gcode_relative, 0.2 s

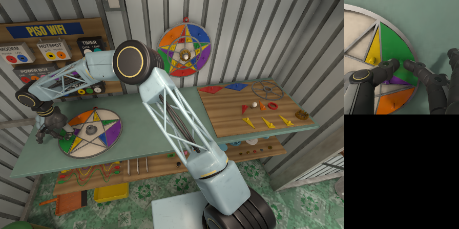R 568 643 41, -2 9 -100, 18 98 9, 6, tips 0 -16 175, 30 98 175, 0 13 178, -30 94 176. Base. Camera 17 189 724, 65 -13 -75, -19 -98 0

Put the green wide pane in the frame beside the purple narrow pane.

G91 G1 X-0.9 Y0.7 Z-2.3 A-2.2 B-0.6 C0.0 S0.0
